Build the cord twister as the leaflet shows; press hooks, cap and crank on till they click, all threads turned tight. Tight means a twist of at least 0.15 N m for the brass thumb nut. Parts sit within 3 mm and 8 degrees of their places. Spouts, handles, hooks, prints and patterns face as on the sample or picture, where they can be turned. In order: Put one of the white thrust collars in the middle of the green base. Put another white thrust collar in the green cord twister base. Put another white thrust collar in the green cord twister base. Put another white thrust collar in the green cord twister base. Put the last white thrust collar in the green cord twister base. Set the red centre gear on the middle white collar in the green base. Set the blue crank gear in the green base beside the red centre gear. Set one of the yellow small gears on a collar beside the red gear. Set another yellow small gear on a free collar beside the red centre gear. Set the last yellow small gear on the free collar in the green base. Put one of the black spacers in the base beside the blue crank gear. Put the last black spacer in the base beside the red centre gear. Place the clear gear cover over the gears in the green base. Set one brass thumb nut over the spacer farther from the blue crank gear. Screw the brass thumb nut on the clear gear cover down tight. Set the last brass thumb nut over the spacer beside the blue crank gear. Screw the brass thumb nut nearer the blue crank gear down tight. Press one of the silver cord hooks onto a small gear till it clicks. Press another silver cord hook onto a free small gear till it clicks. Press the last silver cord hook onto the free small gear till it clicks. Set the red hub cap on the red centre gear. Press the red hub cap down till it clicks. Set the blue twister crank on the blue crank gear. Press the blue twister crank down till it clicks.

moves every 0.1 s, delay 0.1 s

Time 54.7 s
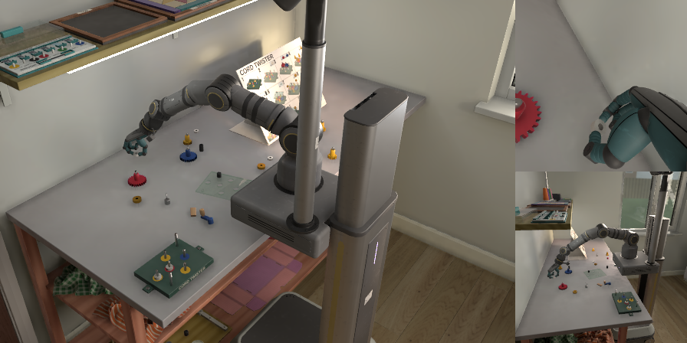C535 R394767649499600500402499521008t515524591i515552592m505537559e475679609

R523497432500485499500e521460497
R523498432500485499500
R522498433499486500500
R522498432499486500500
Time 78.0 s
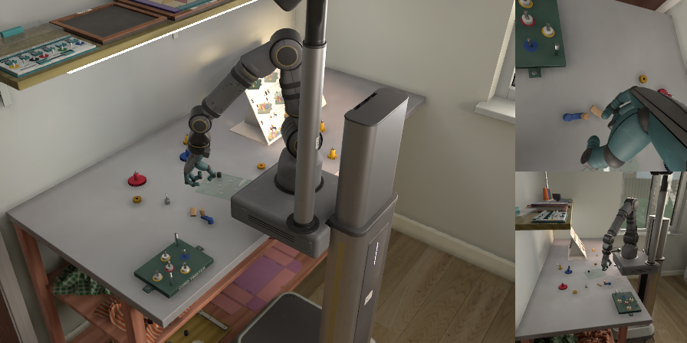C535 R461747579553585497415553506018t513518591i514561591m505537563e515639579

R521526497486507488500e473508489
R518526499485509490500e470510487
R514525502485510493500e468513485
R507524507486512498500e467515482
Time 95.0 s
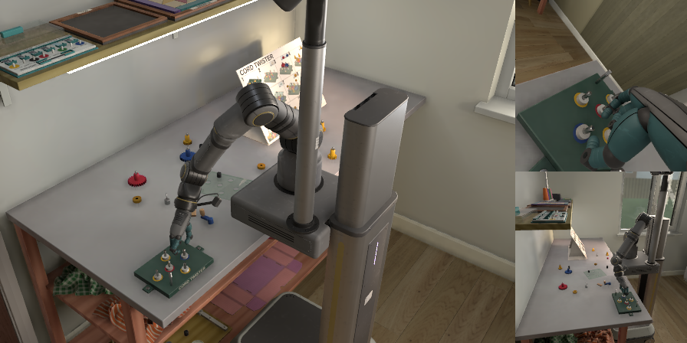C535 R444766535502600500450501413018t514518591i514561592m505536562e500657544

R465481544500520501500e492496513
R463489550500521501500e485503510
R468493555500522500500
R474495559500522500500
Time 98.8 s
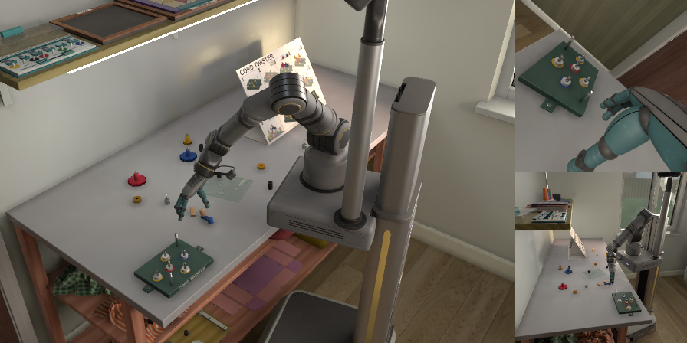C535 R451758563500600500420500440081t514490604i518588605m505583606e517656551

hold
R499500502t499502501i501499500m500499500
R494500509500502500500t500510501i501494500m500493500
R487500518500505500500t500516501i500489500m500488500
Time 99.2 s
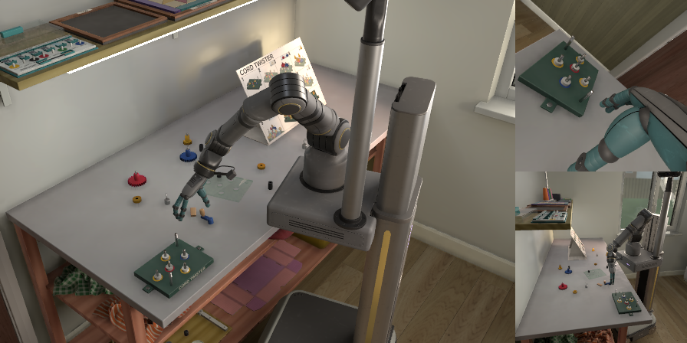C535 R451758563500600500420500440081t513490603i520586605m505588605e516656551

R476501531500509500500t500512501i500490500m500488500
R467501542500512500500t500508500i500490499m500488500
R461501550500514500500t500504499i500488500m500488500
R459501554500515500500t500502498i500488500m500488500e468523514
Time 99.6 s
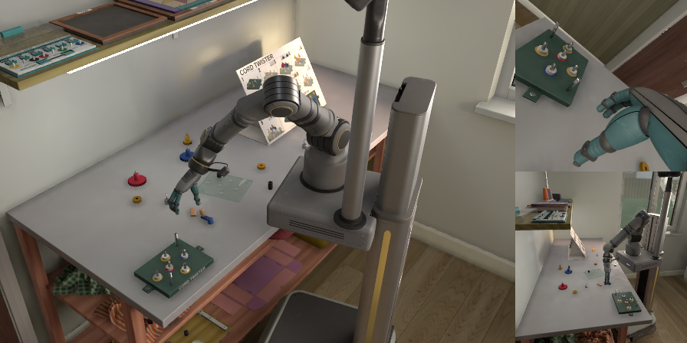C535 R441758575500600500413500450054t513505605i520571605m505571605e509661554

R458502554500516500500t500506499i500489500m500489500e468526516
R458502554500516501500t500510500i500495500m500495500e469527518
R458502554500516501500t500511500i500496500m500496500e471526522
R458501554500515501500t500502500e473526526
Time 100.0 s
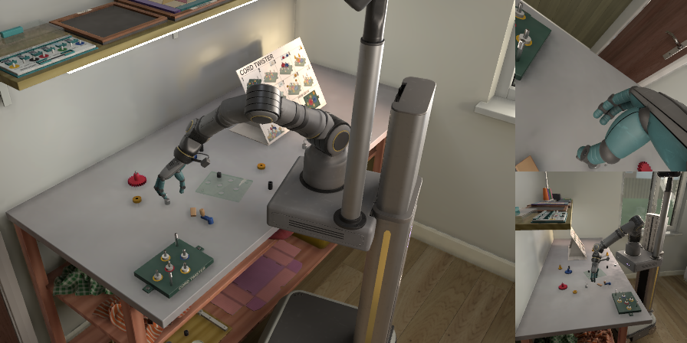C535 R429759591500600500407500464038t513512605i520562605m505562605e498669560

R458502554500515501500t500500499i500497500m500497500e475528528
R458502554500515501500t500503500i500499500m500499500e476531531
R458502554500516501500t500503500i500499500e478533533
R458501554500516501500t500504500m500499500
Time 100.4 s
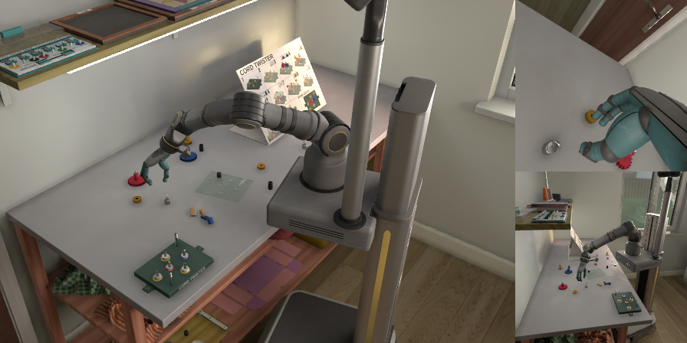C535 R414760608500600500402500481032t513515604i520559605m505560605e489680570

R458502553501516501500t500501500i500501500m501500500
R460503552501515501500t500502500m500501500
R467505542501512501500m500501500
R476507531500509501500
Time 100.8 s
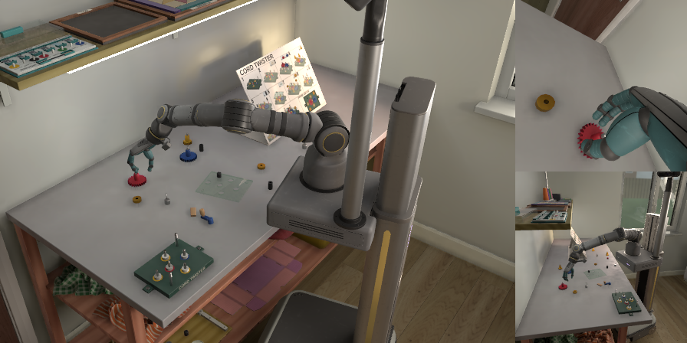C535 R400761626501600500400501499030t513518604i520560605m505560605e484692584

R487505517
R494503508
R498500502
hold
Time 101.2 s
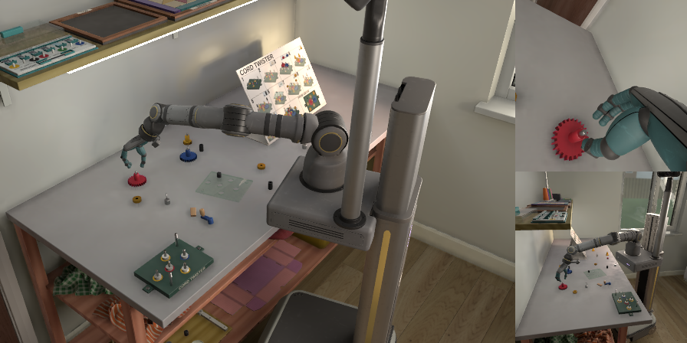C535 R396763632500600500400500505029t513519604i520560605m505560605e484697590

hold
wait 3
R501499500
hold
hold
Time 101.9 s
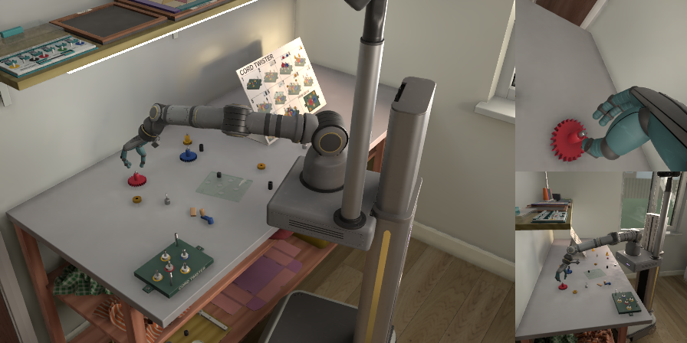C535 R396762631500600500400500505029t513519604i520560605m505560605e484697589

R501500500
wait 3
R500506500
R499513499
R499521499
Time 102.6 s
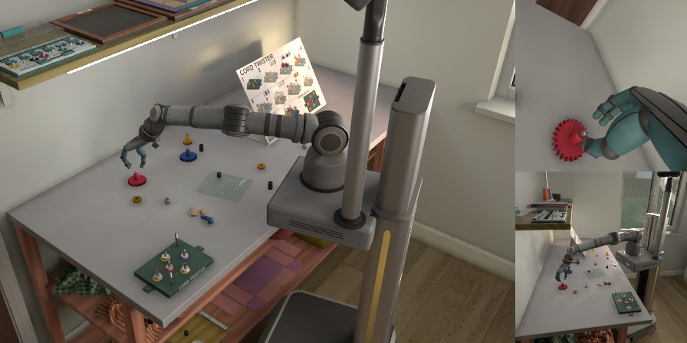C535 R396765631500600500400500505029t513519604i520560605m505560605e484697590

R499524500
R500522500
R500517500
R501510501
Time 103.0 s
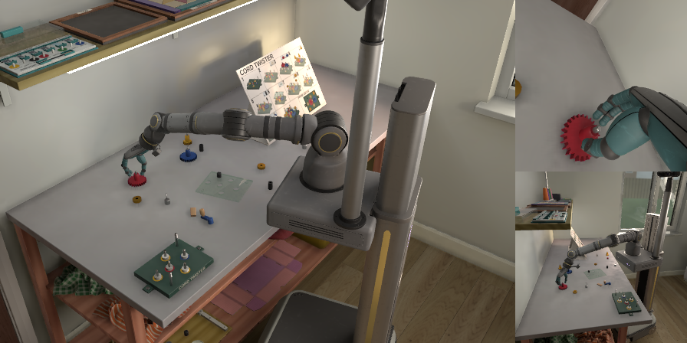C535 R395772631500600500400500505029t513519604i520560605m505560605e484702591

hold
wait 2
R500499500t500503500i500497500m500497500
Rt500505500i500495500m500495500
Ri500495500m500495500
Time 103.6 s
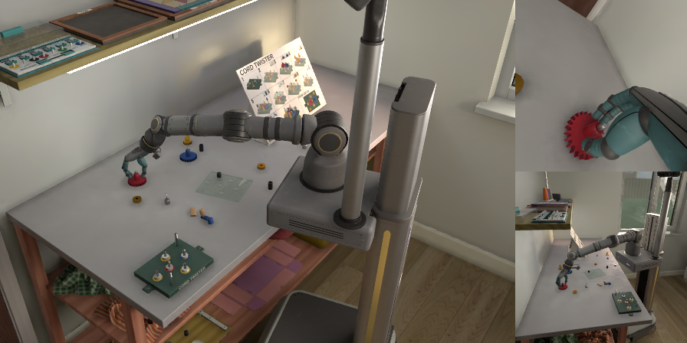C535 R395773631500600500400500505027t513520604i520559605m505559605e484702591

Rt500504500i500495500m500495500
Rt500504500i500495500m500495500
Ri500495500m500495500
Rt499504500i500495500m500495500
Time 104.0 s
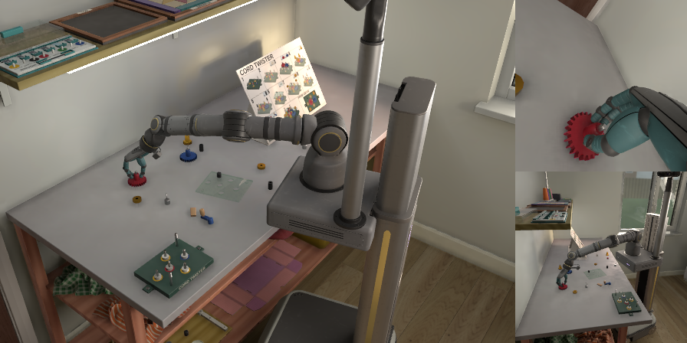C535 R395773631500600500400500505015t513525604i520553605m505553605e484702591

Rt499500500i500494500m500499500
Ri500494500
Rt500505499i500498499m500497499
Rt501511497i499498498m500495498
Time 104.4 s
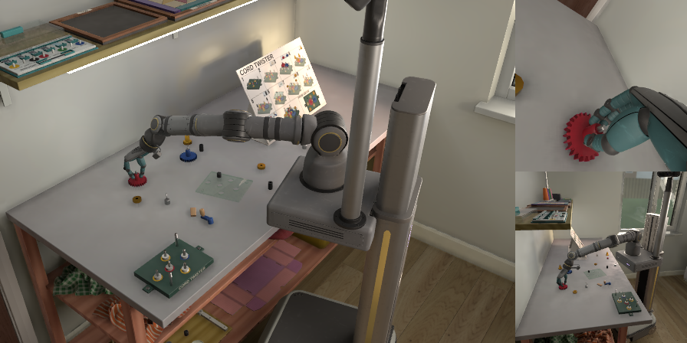C535 R395773631500600500400500505013t512524605i520548606m505551606e484702591

Rt501509498i499500499m500497499
Rt501509498i499498499m500497499
Rt501508498i499497499m500496498
Ri499496499
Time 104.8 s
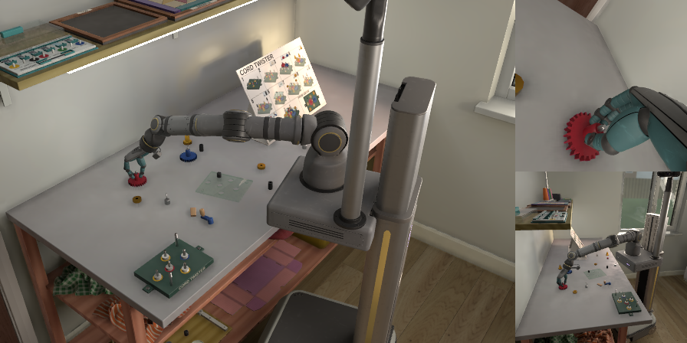C535 R395773631500600500400500505011t513526605i520550605m506551605e484702591

R500492500
R500483500t501508497e499493495
R501466500500499500500t501509497e499484492
R502454496500497500500m499495498
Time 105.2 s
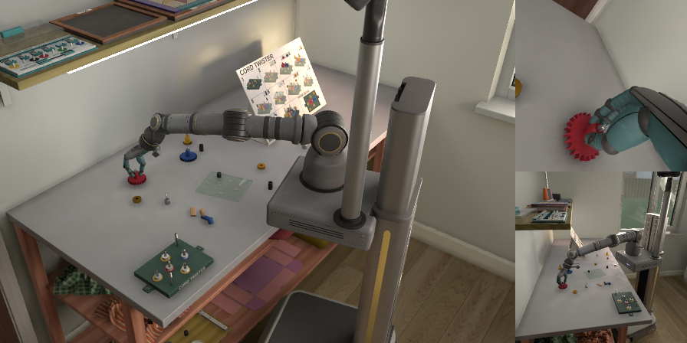C535 R395768631500600500400500505011t513526604i520549606m506551605e484700590

R508453481500494500500
R515462462500491500500i499495498
R521477446500490499500m500495498
R524489438500490499500t501510497e513466448
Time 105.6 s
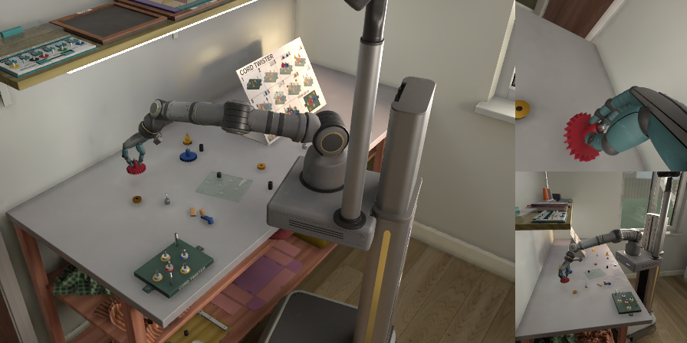C535 R400754619499600500400500495011t513527604i520549605m505551605e485687580

R524496436500491499500m500494498e516472450
R524499435500491499500e519476453
R524500435500491499500e522477458
R525500436500491499500e524478462
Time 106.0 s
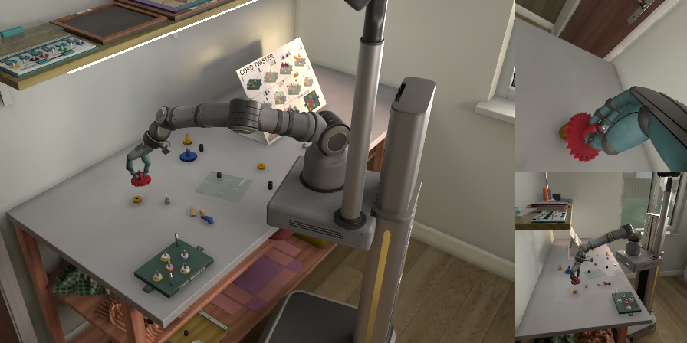C535 R407754600500600500401500486011t513527604i520549605m505550605e492678563

R525500436500491500500e525479465
R525500437499491500500e526481468
R524500436499491500500
R524500436500491499500
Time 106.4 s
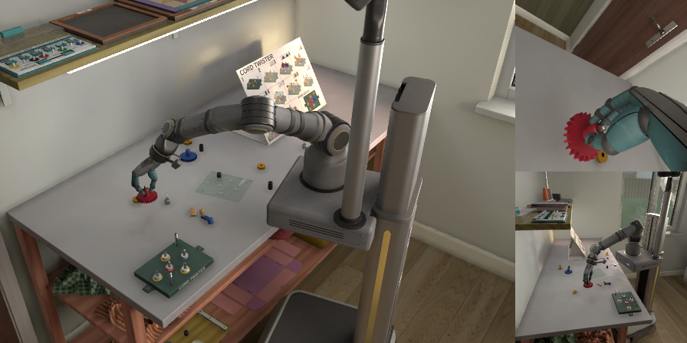C535 R416754578499600500403500475011t513527604i520549605m505550605e500671552

R524499436500491499500
R524499437500491499500
R524499437499491500500e528490479
R524500437499491500500
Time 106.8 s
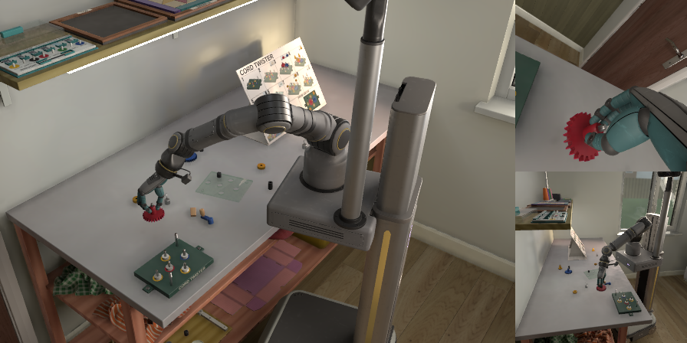C535 R425754554500600500407500464011t513527604i520549605m505550605e510667545

R524500436499491500500
R524500437500491499500
R523502438500492499500
R522505441500492500500e521502485
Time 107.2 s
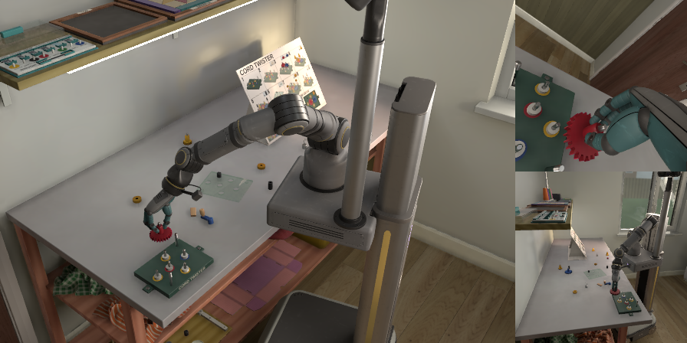C535 R432754535500600500410500456011t513527604i520549605m505550605e519665539

R517512454500494500500
R512516470500496500500
R505513486
R502507495499499500500
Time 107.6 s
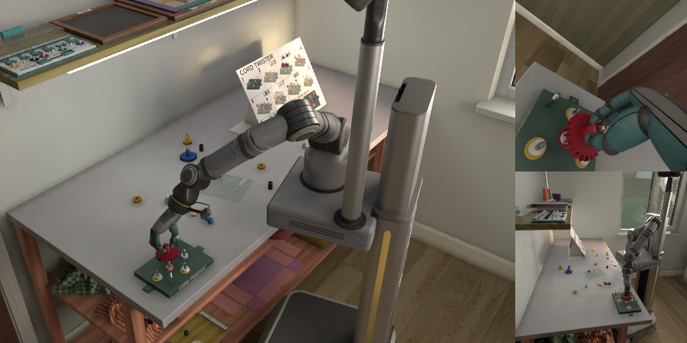C535 R437759522500600500413501451011t513527604i520549605m505550605e522667536

hold
R500500501
hold
hold
hold
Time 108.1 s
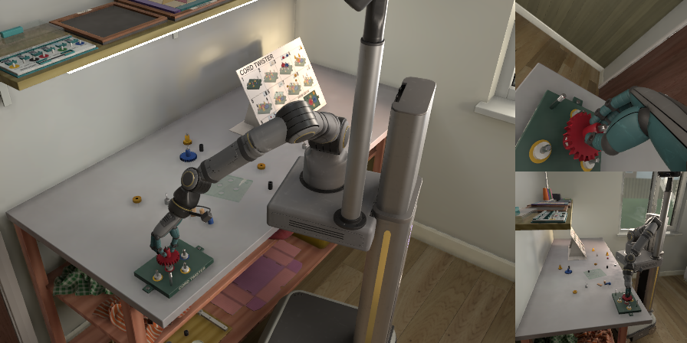C535 R437760522500600500413500451011t513527604i520549605m505550605e522667535

hold
R500499502
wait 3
R500502500501500502500
R501505500501501503500
R502507500501501503500
R502508501501501503500
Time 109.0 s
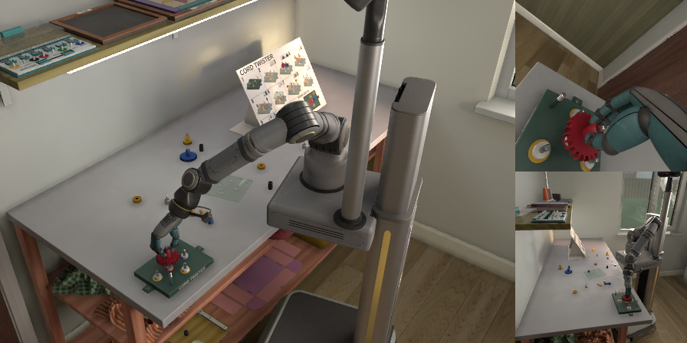C535 R437761521498600501413499451011t513527604i520549605m505550605e523668535

R501509501t500510497m500494497
R500511501
R500513501
R500513501
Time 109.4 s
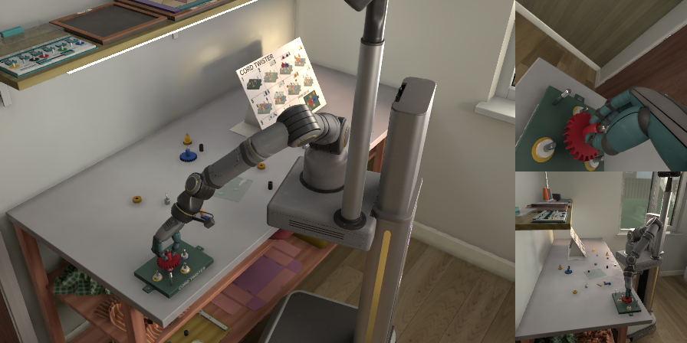C535 R437764521496600501412497452011t513527604i520549605m505550605e522670533

R500509501
hold
hold
hold
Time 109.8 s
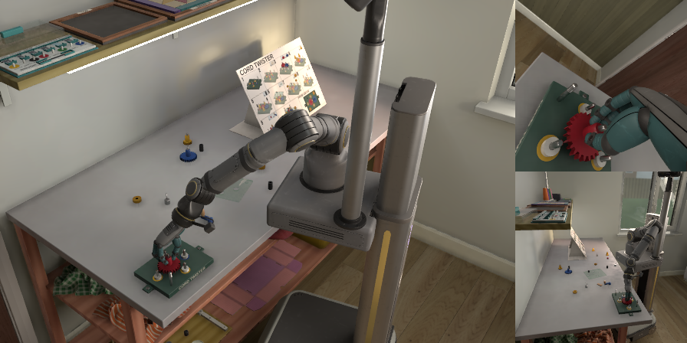C535 R437767521496600501412497452011t513526604i520549605m505550605e522672533

R500500501t500508498i500497499m500496498
Rt500503500i500499500m500498500
Rt500499500i500501500m500501500
Rt500499500m500501500
Rt500498500i500502500m500502500
Rt500498500i500503500m500502500
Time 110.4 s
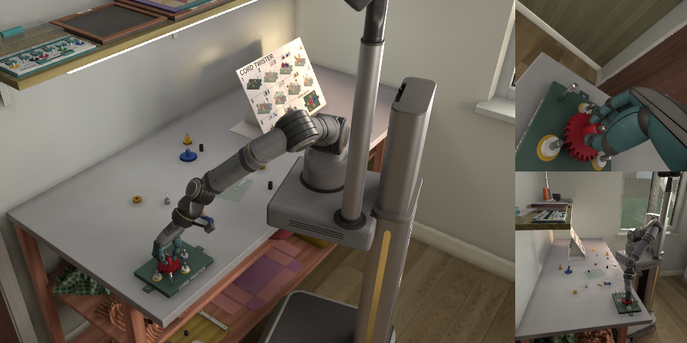C535 R437767521496600501412497452014t513524605i520551605m505552606e522672532

Rt500494500i500508500m500507500
Rt500494500i500509500m500508500
Rt500496500
Ri500503500
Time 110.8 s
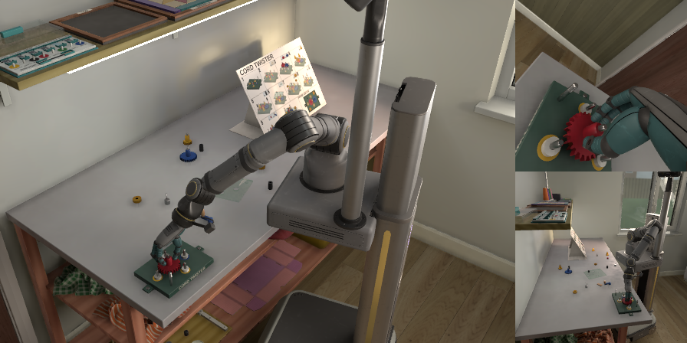C535 R437767521496600501412497452026t513519605i520558605m505559606e522672532

hold
hold
R500498501
R500490502
R500481505500501500500
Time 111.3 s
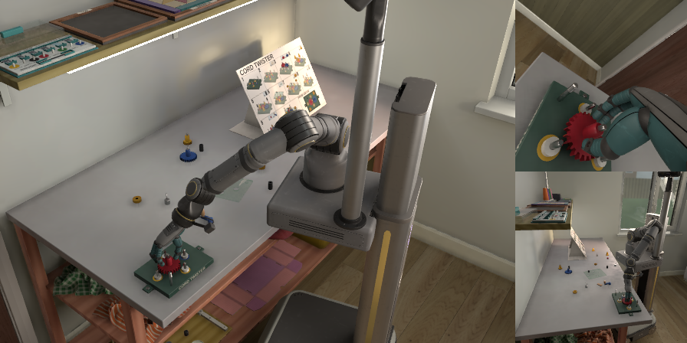C535 R437766521496600501412497452029t513519605i520560605m505561606e522671533

R500475520500504500500
R500475538499507499500
R500482554499511499500e500483513
R500490563499513499500e496489511
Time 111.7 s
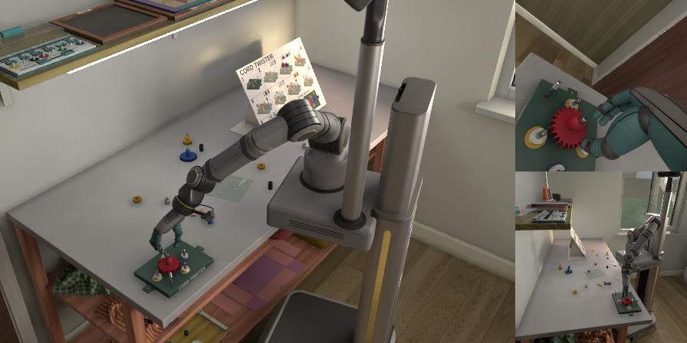C535 R437758534497600501409497459029t513519605i520560605m505561606e523665537

R501497567500513500500e493495509
R500500568500513500500e489498509
R500501568500513500500
R500501568499514499500
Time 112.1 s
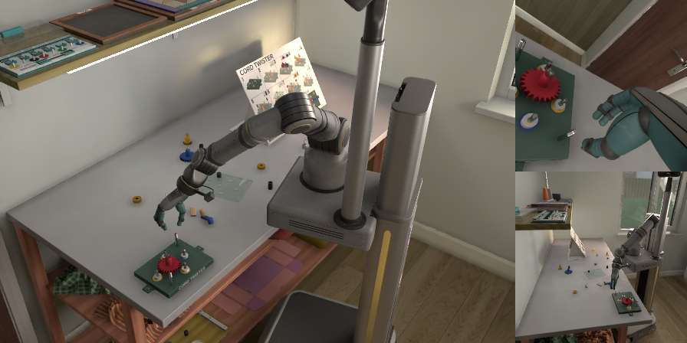C535 R437758556497600501404497474029t513519605i520560605m505561606e520663540

R501501568500514499500
R501501568499514499500
R501501567500514500500
R500502568500514500500
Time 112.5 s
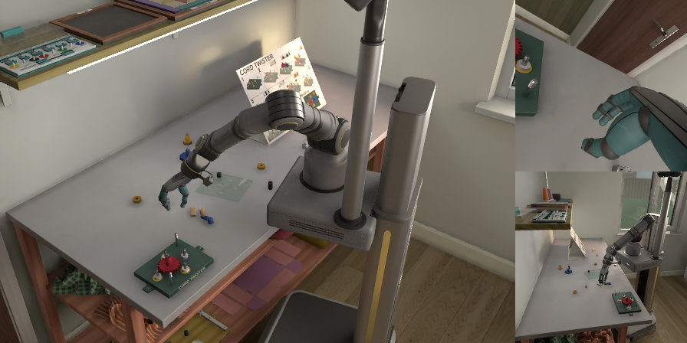C535 R437759576498600500401498488029t513519605i520560605m505561606e513664545

R500502568500514500500
R500502568500513499500e475511519
R501501567499513499500
R501501567500513499500
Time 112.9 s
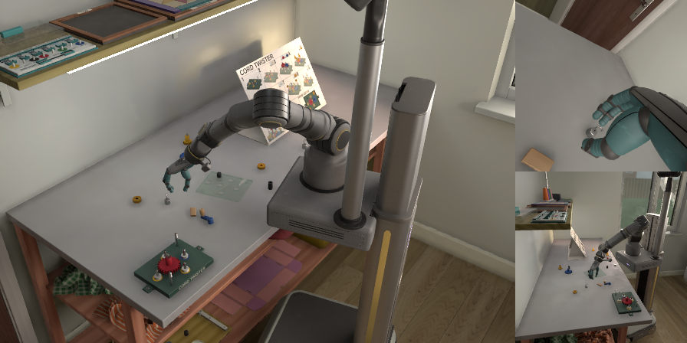C535 R437759598499600501400499504029t513519605i520560605m505561606e504667552

R501500567500514500500
R501501568500514500500
R501501568500514500500
R500502568500514500500e478516533
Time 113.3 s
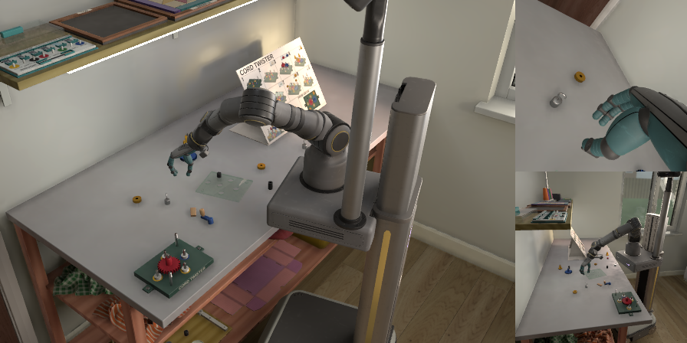C535 R437760621499600500402499520029t513519605i520560605m505561606e496670562

R500501567500514500500e480517534
R501501567500514500500e482519535
R501501567500513500500e484519538
R501502567500513499500
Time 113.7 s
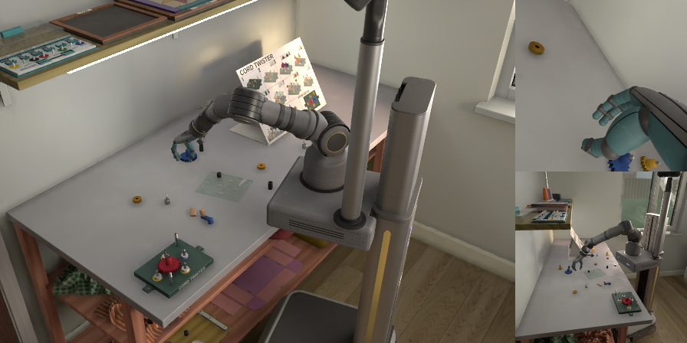C535 R437760643500600500406500535029t513519605i520560605m505561606e490676574

R501502566500513500500
R501503563500513500500
R501505552500511500500
R500507538501508500500
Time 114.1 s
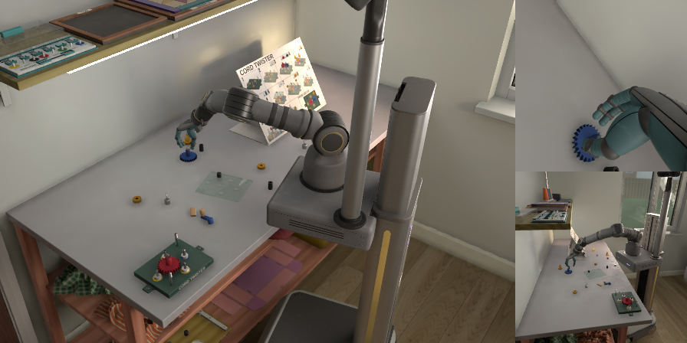C535 R437761664500600499412501548029t513519605i520560605m505561606e487683588

R500506521
hold
hold
hold
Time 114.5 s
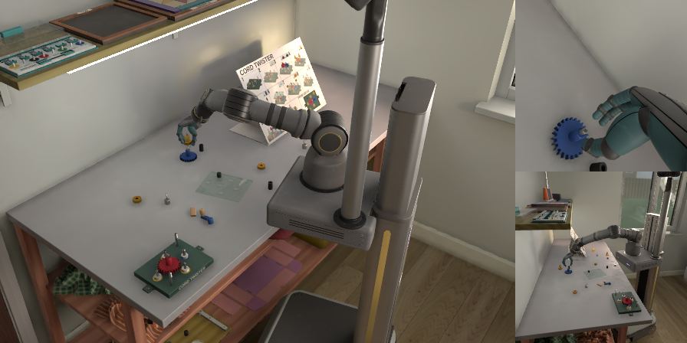C535 R437763669500600500414500551029t513519605i520560605m505561606e486685591

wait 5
R499506500
R497512500499501500500e498510501
R497521500e497515502
R498525500
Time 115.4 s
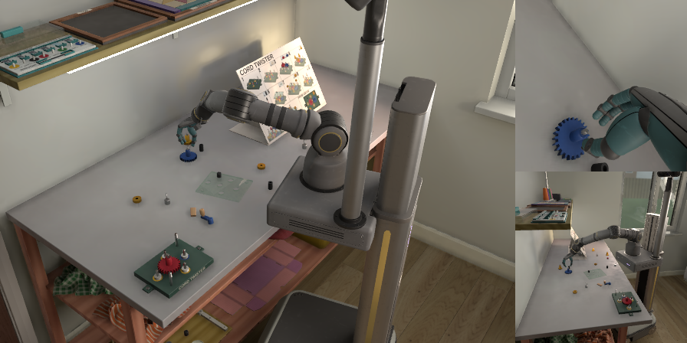C535 R436765669500600500414500552029t513519605i520560605m505561606e486688592

R499523500
R500517500
R500510500
hold
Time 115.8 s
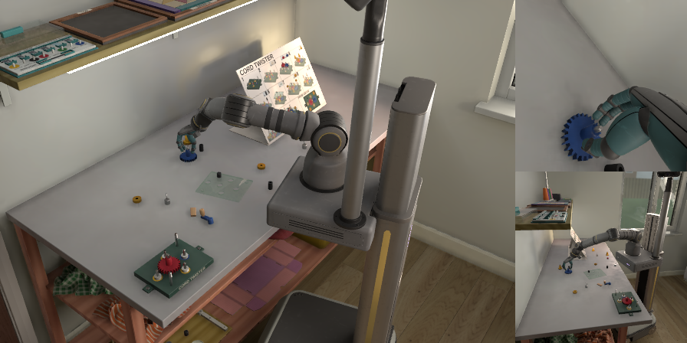C535 R436773669500600499415501552029t513519605i520560605m505561606e485691593

hold
hold
Rt500504500i500497500m500496500
Rt500506500i500495500m500494500
Rt500506500i500495500
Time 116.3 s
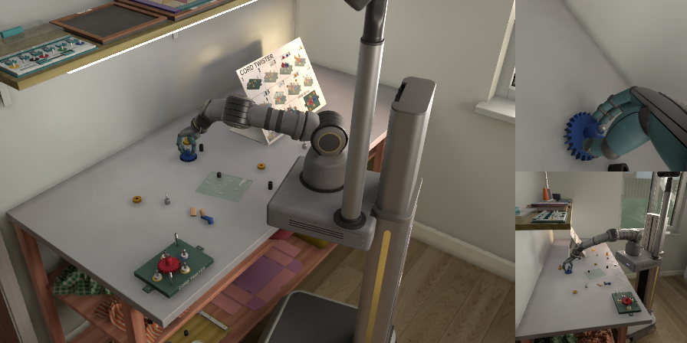C535 R435773669500600499415501552026t513520605i520559605m505559606e485692593

Rt500505500i500495500m500494500
Rt500504500i500494500m500494500
Rt500504500i500495500m500494500
Ri500494500m500498499
